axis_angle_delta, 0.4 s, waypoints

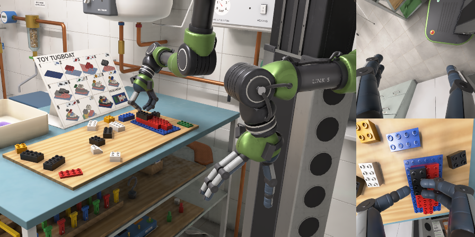R 191 -575 68, 0 0 -100, -88 -48 0, 18, tips 0 -18 127, 12 17 130, -12 17 129. L 148 221 140, 28 0 -96, -96 0 -28, 126, tips 0 75 145, 12 -74 147, -12 -74 147. Base. Camera 470 819 529, -28 -90 -32, -96 28 5

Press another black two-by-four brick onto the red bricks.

right position: 11.2 7.6 -0.4; rotation: 0.00 0.01 -1.00 29.0; gripper: 2.1; thumb: 0.0 -0.2 0.2; index: 0.0 0.1 0.0; middle: 0.0 0.1 0.0
left position: 0.0 0.1 0.0
